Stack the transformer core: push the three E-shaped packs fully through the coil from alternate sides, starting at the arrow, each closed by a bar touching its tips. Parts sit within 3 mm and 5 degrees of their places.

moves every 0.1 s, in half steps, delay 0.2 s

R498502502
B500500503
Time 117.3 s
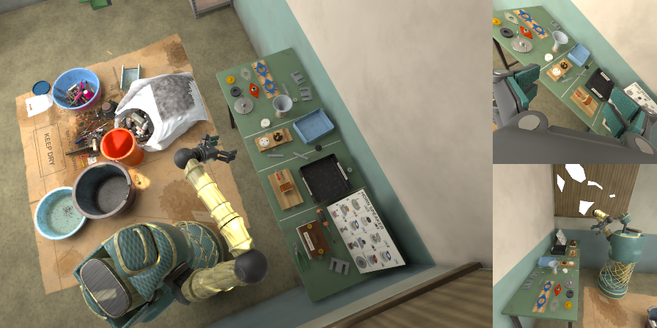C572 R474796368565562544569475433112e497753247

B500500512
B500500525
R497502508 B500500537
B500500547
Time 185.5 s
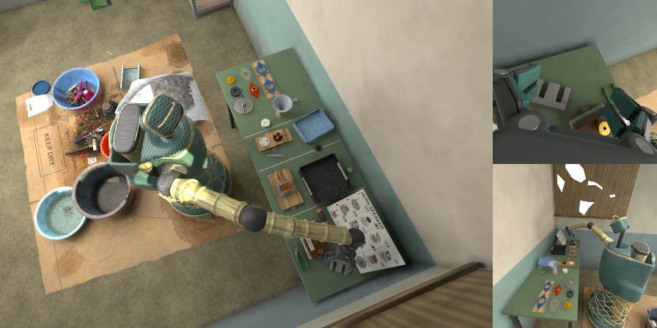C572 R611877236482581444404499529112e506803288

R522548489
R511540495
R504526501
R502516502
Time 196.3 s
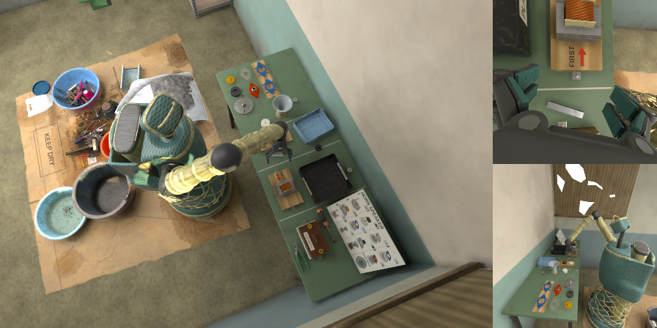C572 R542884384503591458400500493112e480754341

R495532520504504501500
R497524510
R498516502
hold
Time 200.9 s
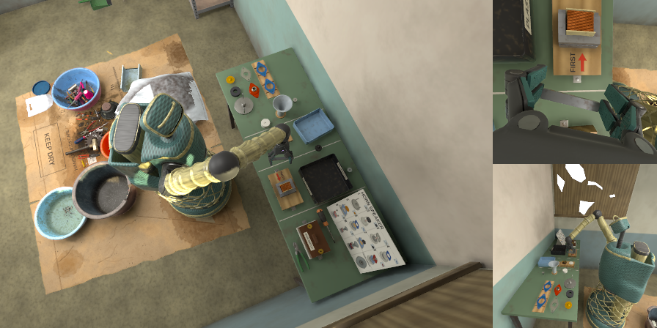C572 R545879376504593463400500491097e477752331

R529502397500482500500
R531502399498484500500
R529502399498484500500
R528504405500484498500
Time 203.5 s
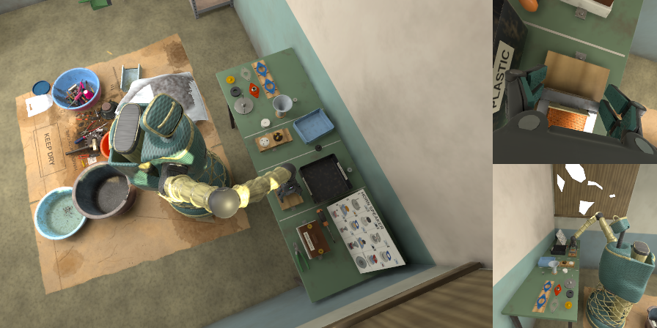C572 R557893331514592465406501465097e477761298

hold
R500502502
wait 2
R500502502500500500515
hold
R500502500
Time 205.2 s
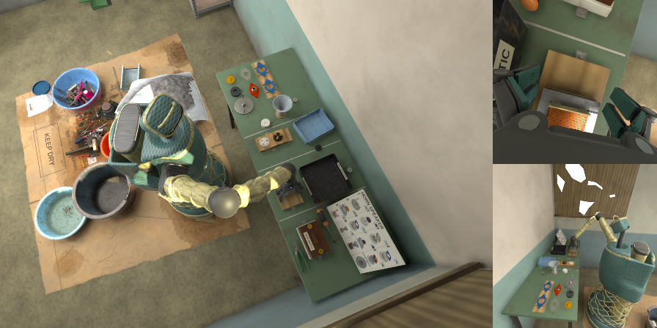C572 R557893332514593465406501465112e477761298

hold
R500492500
R500480500
R500462500
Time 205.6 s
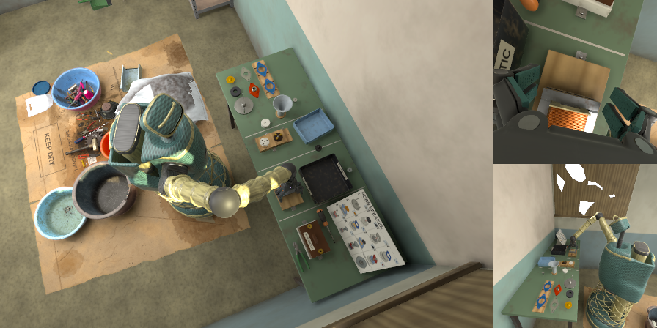C572 R557892332514593465406501465112e477761298

R498448502
R491438505
R481436506
R473444509
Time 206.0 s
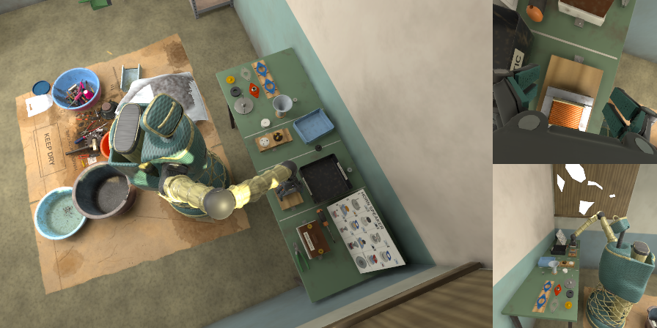C572 R556881332514593465406501465112e470756296

R468456510
R472468511e467482490
R477476509e475488491
R483486506
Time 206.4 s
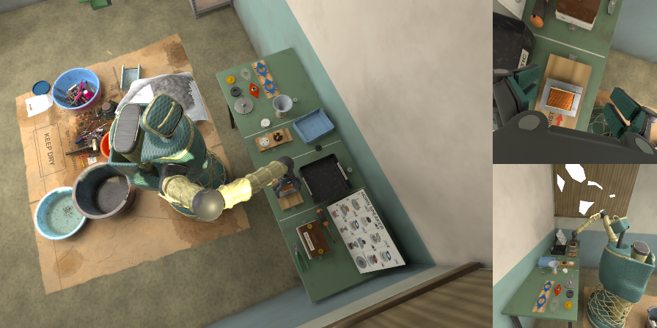C572 R551871334514593465406501465112e463752295

R490492503
hold
hold
hold
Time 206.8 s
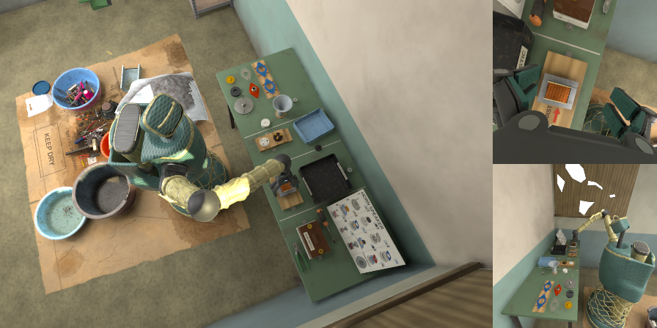C572 R548867335514593465406501465112e460750293

R500502502
hold
hold
hold
hold
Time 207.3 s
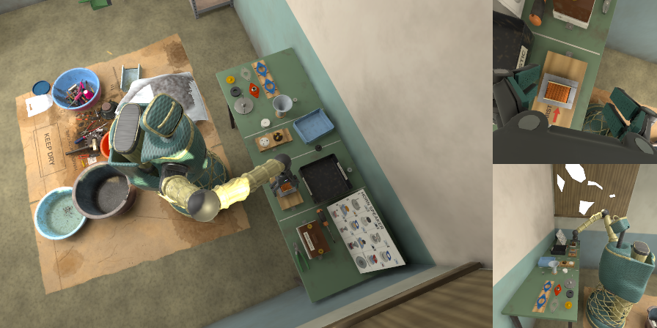C572 R548867335514593465406501465112e460750293

hold
hold
hold
hold
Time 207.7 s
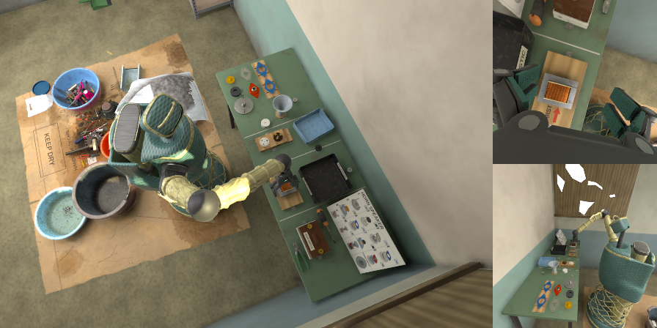C572 R548867335514593465406501465112e460750293

hold
hold
hold
hold
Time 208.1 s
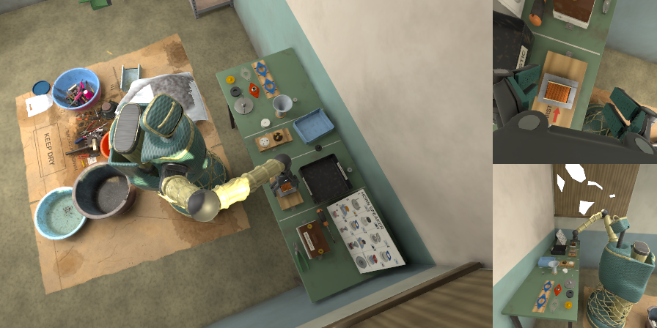C572 R548867335514593465406501465112e460750293

done
